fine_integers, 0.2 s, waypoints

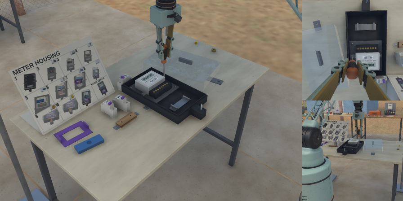R 936 -83 185, 0 -1 -100, 17 99 -1, 31. Camera 82 963 966, 52 -58 -62, -74 -67 0
93566,-8339,18488,-2686,-31276,92,3083

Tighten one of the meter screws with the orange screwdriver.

93717,-8413,18092,-12900,-28635,-88,2223
